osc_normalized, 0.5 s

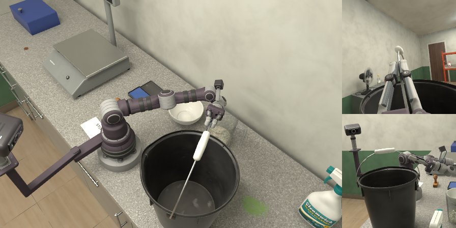R 298 148 1255, 43 -77 47, -90 -42 14, 3. Camera 606 -292 1891, -48 45 -75, 67 74 1

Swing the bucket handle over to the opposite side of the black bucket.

[-0.064, -0.030, 0.003, 0.075, -0.145, 0.003, 0.60]
